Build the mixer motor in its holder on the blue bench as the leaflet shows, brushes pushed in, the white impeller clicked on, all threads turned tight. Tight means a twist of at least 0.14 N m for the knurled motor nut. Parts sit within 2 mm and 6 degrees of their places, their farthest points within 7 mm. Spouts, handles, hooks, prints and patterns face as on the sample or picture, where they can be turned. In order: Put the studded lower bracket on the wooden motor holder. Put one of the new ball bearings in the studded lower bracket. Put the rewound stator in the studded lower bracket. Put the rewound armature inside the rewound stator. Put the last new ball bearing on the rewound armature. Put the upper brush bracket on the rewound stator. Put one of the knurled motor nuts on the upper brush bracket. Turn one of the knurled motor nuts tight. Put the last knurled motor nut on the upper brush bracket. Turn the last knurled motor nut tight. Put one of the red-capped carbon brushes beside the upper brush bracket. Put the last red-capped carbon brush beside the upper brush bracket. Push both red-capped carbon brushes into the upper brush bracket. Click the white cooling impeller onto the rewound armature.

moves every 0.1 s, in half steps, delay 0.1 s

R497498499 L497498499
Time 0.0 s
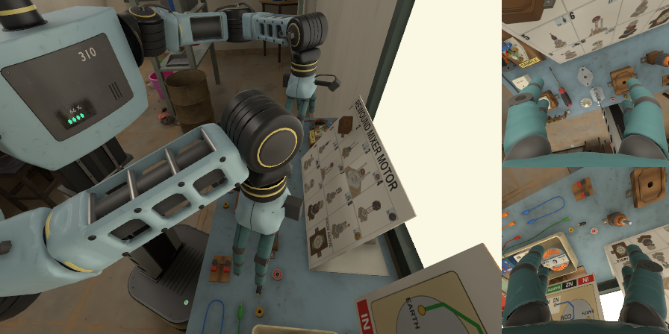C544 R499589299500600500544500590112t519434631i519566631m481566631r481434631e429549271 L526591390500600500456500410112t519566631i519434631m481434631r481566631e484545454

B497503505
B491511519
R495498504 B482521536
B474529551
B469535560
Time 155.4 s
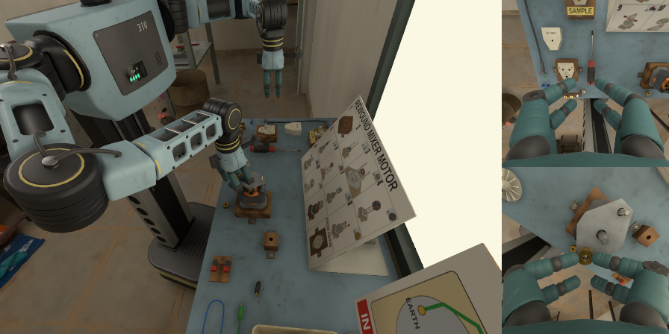C544 R478621360500600500539500408015t518485609i519515609m481515609r481485609e433553299 L510590434500600500490500400025t519521631i519479631m481479631r481521631e487540506

R496504524500656500500
R500502524500656500500
R505500524500656500500i500498500
R510500522500656500500t500502500
R513500518500648500500
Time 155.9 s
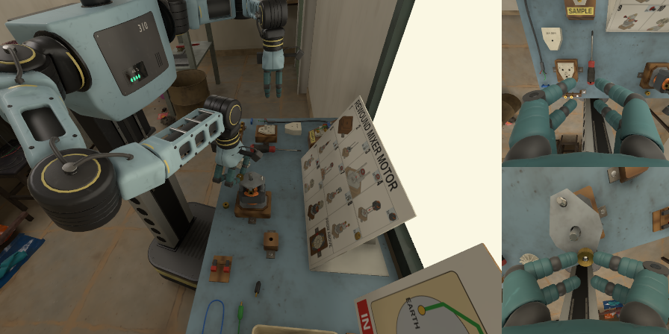C544 R478621364500600500448500414015t518484610i519516610m481515609r481485609e434557302 L510590433500600500490500400025t519521631i519479631m481479631r481521631e487540506

R510490513500608500500i500497499
R504482505500554500500t500502499
R495482498500480500500
R488486493500418500500i500496498
R482494486500376500500
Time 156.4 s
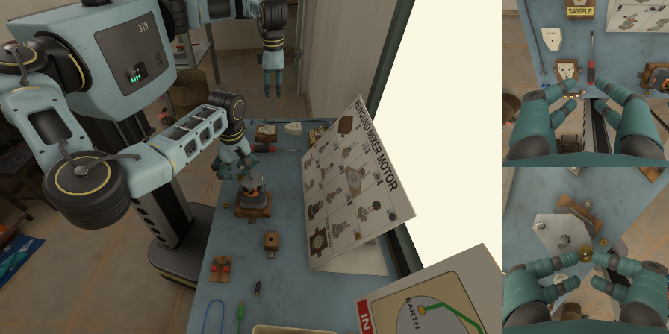C544 R480619366500600500416500446012t518486609i519515610m481515609r481485609e435560304 L511590433500600500490500400025t519521631i519479631m481479631r481521631e487540506

R484498481500358500500t500499499i500500499
R487500477500350500500t500499500i500501500
R492500475500348500500
R497498475501346502500
R501498475501346502500
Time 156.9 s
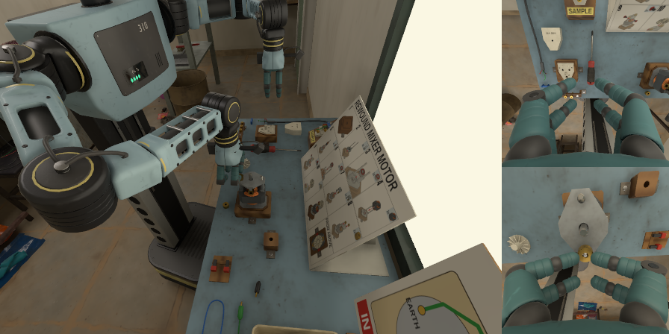C544 R478619362500600500497500400012t518486609i519514609m481515609r481485609e434555300 L511590433500600500490500400025t519521631i519479631m481479631r481521631e487540506

R507498477500348500500
R510500480500356500500
R509510487500394500500
R504518494500446500500
R495518503500520500500
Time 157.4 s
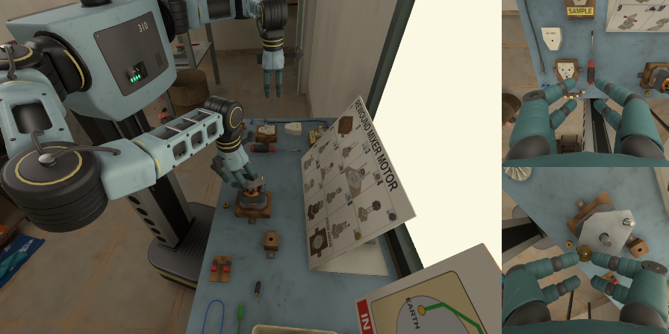C544 R479620358500600500578500437012t518486609i519514609m481515609r481485609e433551299 L510590433500600500490500400025t519521631i519479631m481479631r481521631e487540506

R488514508500582500500
R485510516500624500500
R487508519500644500500t500499502e504520509
R491506522500652500500i500500501
R496506524500654500500
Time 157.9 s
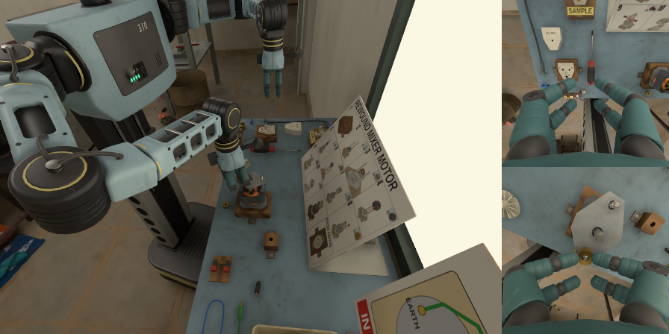C544 R478621360500600500529500404014t518485609i519515609m481515609r481485609e433554299 L510591434500600500490500400025t519521631i519479631m481479631r481521631e487540506

R500502524500656500500i500499501
R505502524500656500500
R510500522500656500500t500502499i500498500
R515500517500646500500
R510500513500608500500
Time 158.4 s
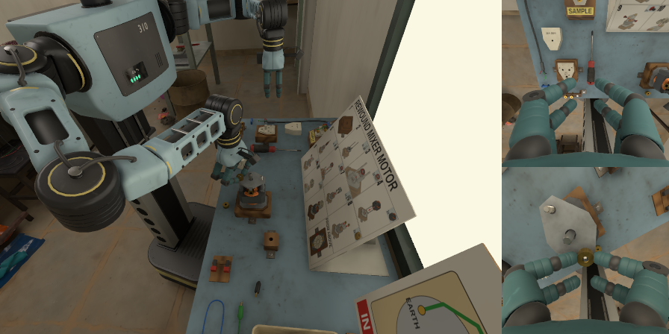C544 R479621365500600500431500428015t518484610i519516610m481515609r481485609e434559302 L510590433500600500490500400025t519521631i519479631m481479631r481521631e487540506

R505500506t500502499i500497499
hold
hold
Ri500496498
Rt500502498
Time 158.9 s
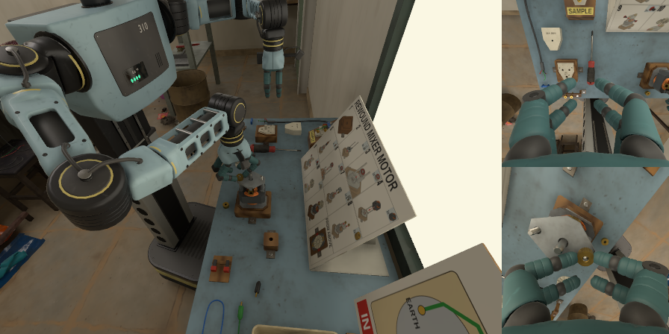C544 R480621366500600500410500457015t518485610i519516610m481515609r481485609e435561304 L511590433500600500490500400025t519521631i519479631m481479631r481521631e487540506

Rt500503498
R498490501i500496498
R497482499500492500500
R492480497500454500500i500495497
R485486492500410500500
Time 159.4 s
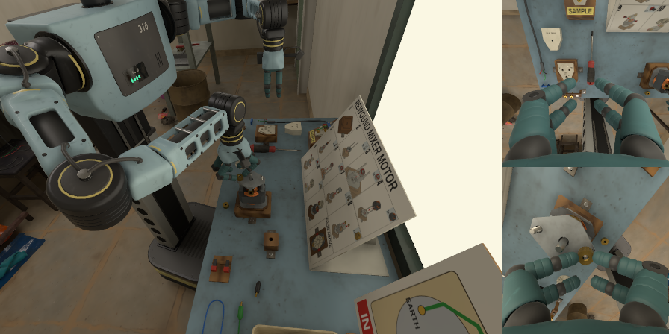C544 R480620366500600500411500455014t518486609i519516610m481515609r481485609e435561304 L511591433500600500490500400025t519521631i519479631m481479631r481521631e487540506

R482494486500374500500
R483498479500356500500t500499501i500499499
R489498477500350500500t500498501i500501501
R492500475500348500500i500503501
R497498475500348500500
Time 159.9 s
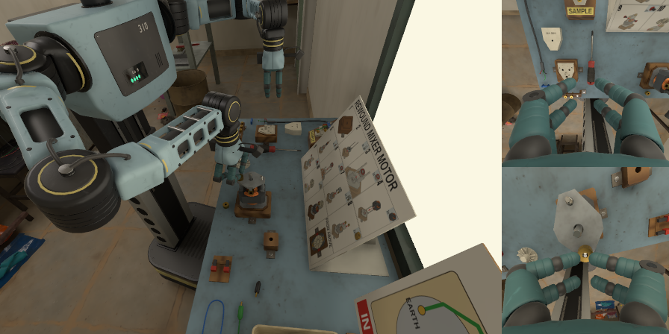C544 R478619363500600500476500403010t518486609i519512608m481515609r481485609e434557301 L511590433500600500490500400025t519521631i519479631m481479631r481521631e487540506

R501498475500348500500i500502501
R507498477500348500500
R511502481500354500500
R509510487500392500500
R504518494500446500500
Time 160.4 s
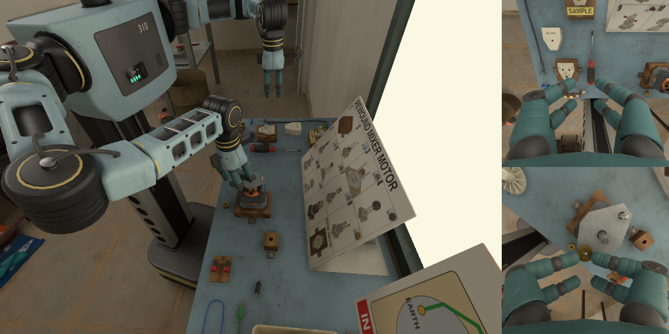C544 R479619359500600500570500429013t518486609i519514609m481515609r481485609e432552299 L510590433500600500490500400025t519521631i519479631m481479631r481521631e487540506

R495516503500520500500e502506504
R488514508500582500500e500512504
R485510514500624500500e502518508
R487508519500644500500
R491506522501652502500t500500501
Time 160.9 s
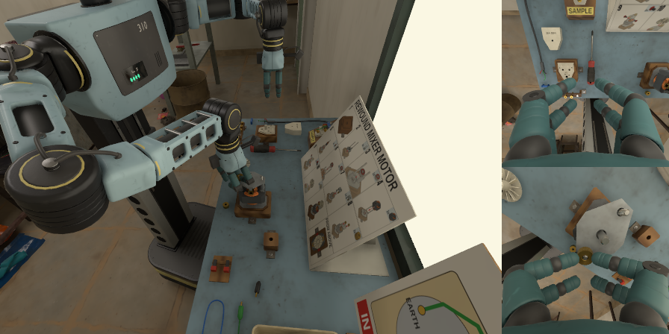C544 R478621360501600500548500412014t518485608i519515608m481515609r481485609e432553299 L510590434500600500490500400025t519521631i519479631m481479631r481521631e487540506

R496504524501654502500t500500501i500499501
R500502524501656502500t500501501
R505502524498656501500
R510502522498656501500i500498500
R513500518500648500500
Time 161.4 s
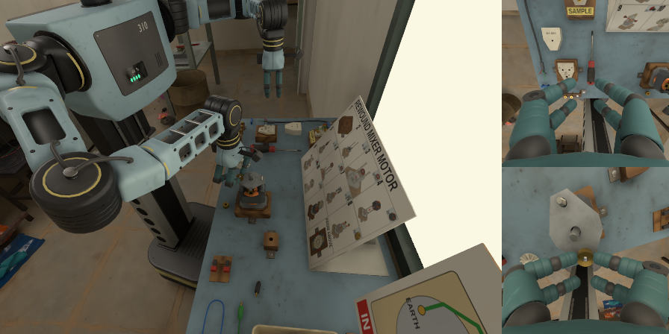C544 R478621364500600500449500414015t518484610i519516610m481515609r481485609e434558302 L510590433500600500490500400025t519521631i519479631m481479631r481521631e487540506

R510490513500610500500t500502499i500497499
R505482506500558500500
R495482498500482500500
R486486493500420500500i500496498
R482494486500378500500
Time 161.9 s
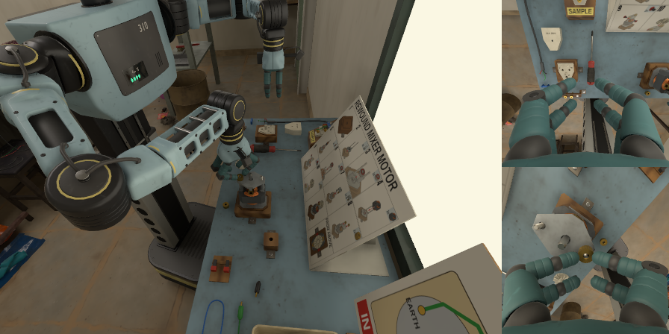C544 R480619366500600500416500446013t518486609i519515610m481515609r481485609e435561304 L511590433500600500490500400025t519521631i519479631m481479631r481521631e487540506

R484498481500358500500i500500499
R487500477500350500500t500499500i500501500
R492498475500348500500i500501500
R497500475500346500500
R501498475500346500500
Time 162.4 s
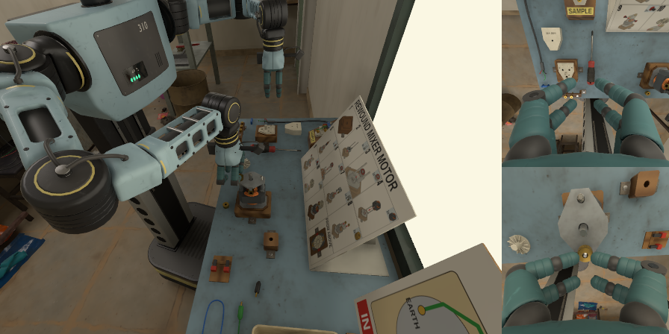C544 R478619362500600500497500400012t518485609i519514609m481515609r481485609e433556301 L511590433500600500490500400025t519521631i519479631m481479631r481521631e486540506

R507498477500346500500
R511500481500354500500
R509510487500394500500
R504518494500446500500
R496518502500520500500
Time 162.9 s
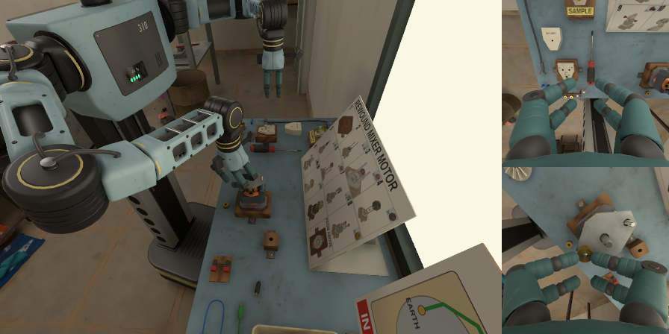C544 R479620358500600500578500437013t518485609i519514609m481515609r481485609e432552299 L511590433500600500490500400025t519521631i519479631m481479631r481521631e486540506

R488512508500582500500e500514504
R485510516500624500500i500501501e501518506
R487508519501644502500e502524510
R491506522501652502500i500501502e506524513
R494504525500656500500t500501500
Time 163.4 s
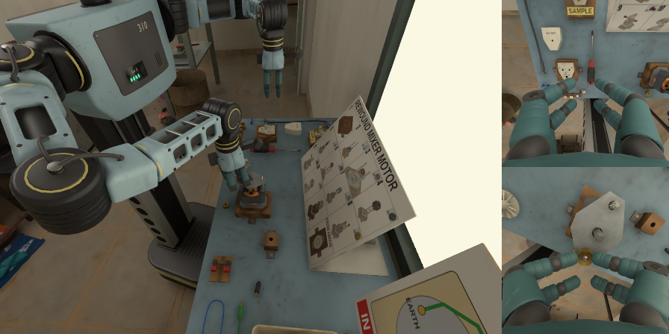C544 R478621360500600500529500404015t518484609i519515609m481515609r481485609e432555299 L510591434500600500490500400025t519521631i519479631m481479631r481521631e487540506

R500502524500656500500t500502500i500499501
R505502524500656500500
R512500521500654500500i500498500
R512498516500646500500t500502499
R510490511500606500500i500497499
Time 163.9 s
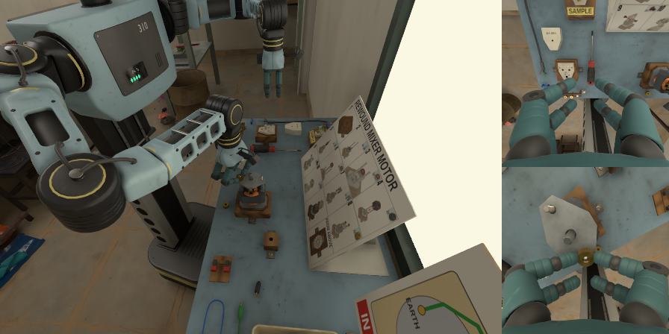C544 R479622365500600500424500435015t518485610i519517610m481515609r481485609e434561303 L510590434500600500490500400025t519521631i519479631m481479631r481521631e487540506

R504482505500554500500
R495482498500480500500i500496498
R485486492500418500500
R482494486500376500500
R484498481500358500500t500499500i500500499
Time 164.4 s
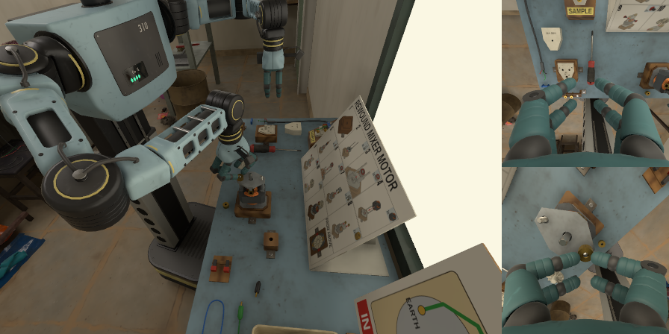C544 R479619365500600500425500434011t518487609i519514609m481515609r481485609e435561304 L510590434500600500490500400025t519521631i519479631m481479631r481521631e486540506

R487500477500350500500i500501500
R492498475500348500500
R497498475500348500500
R501498475500348500500
R507500477500346500500
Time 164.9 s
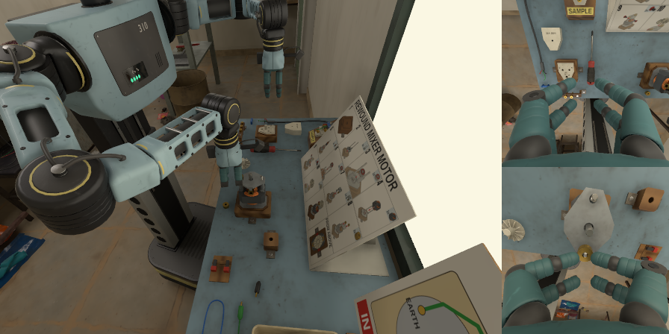C544 R477619361500600500517500402012t518485609i519514609m481515609r481485609e433556300 L511590433500600500490500400025t519521631i519479631m481479631r481521631e487540506

R511502481500354500500
R509510487500392500500
R506518493500446500500
R496516502500520500500
R488512508500582500500
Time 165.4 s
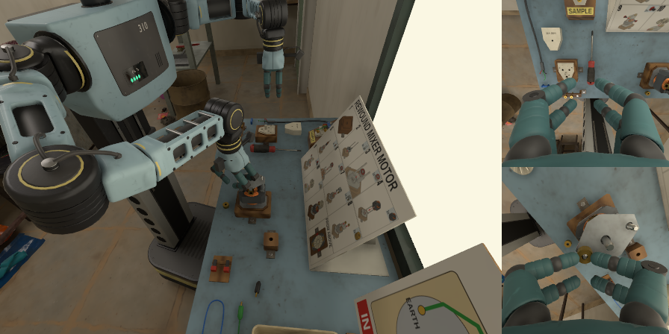C544 R479620358500600500580500439012t518485608i519514608m481515609r481485609e432553299 L510590433500600500490500400025t519521631i519479631m481479631r481521631e487540506

R485510516500624500500t500500501
R487508519501644502500i500501502
R491508522501652502500e507524514
R494506525501656502500t500500501i500501503
R499506525499656503500
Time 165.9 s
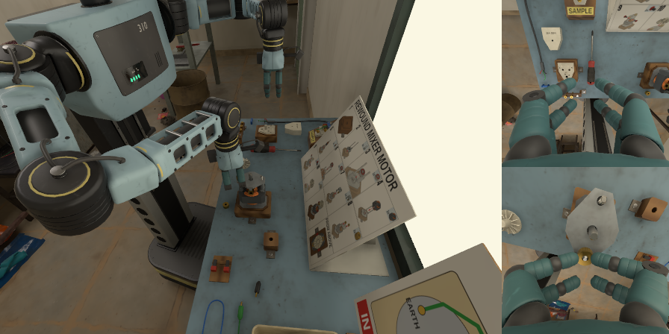C544 R478621362501600500498500400013t518485609i519514608m481515609r481485609e432557300 L510590434500600500490500400025t519521631i519479631m481479631r481521631e487540506

R505506524499656503500i500501503
R510504522500656500500
R513500518500648500500t500502500
R510500511500608500500i500498500
R505500506500562500500i500498499
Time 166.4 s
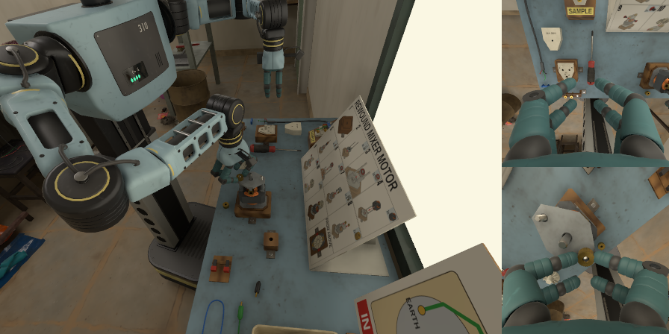C544 R479622366500600500419500442016t518485610i519517611m481515609r481485609e434562304 L511590433500600500490500400025t519521631i519479631m481479631r481521631e487540506

hold
Ri500497498
hold
Rt501502499i500496498
hold
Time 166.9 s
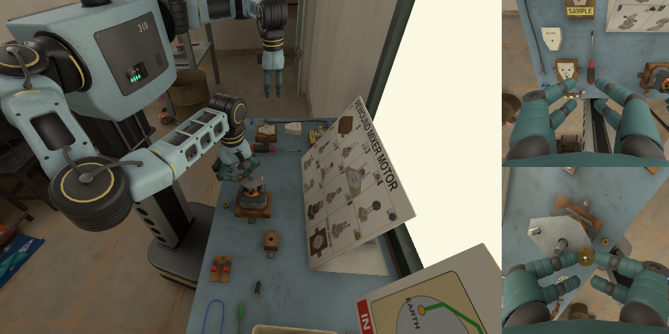C544 R480622366500600500410500457015t519485610i519516611m481515609r481485609e434563305 L511590433500600500490500400025t519521631i519479631m481479631r481521631e487540506

R497490499i500496497
R497482499500492500500t500502498i500495497
R491482495500454500500
R485486492500410500500i500495496
R482494486500374500500i500496497
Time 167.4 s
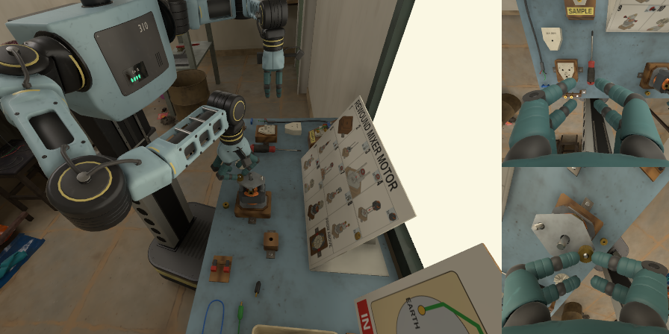C544 R480620366500600500416500447011t519487608i519514609m481515609r481485609e434562304 L511590433500600500490500400025t519521631i519479631m481479631r481521631e486540506

R483498479500356500500t500499500i500499499
R489498477500350500500t500499501
R492498475500348500500i500502501
R497498475500348500500
R501498475500346500500
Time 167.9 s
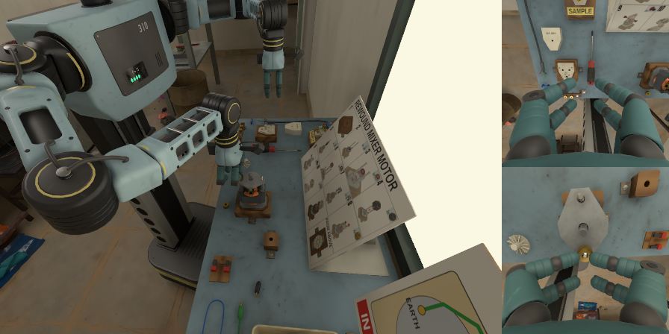C544 R477619362500600500497500400010t519486609i519513608m481515609r481485609e433557301 L511590433500600500490500400025t519521631i519479631m481479631r481521631e487540506

R507500477500346500500
R513500481500354500500i500501501
R509510487500394500500
R504518494500446500500
R495518503500520500500
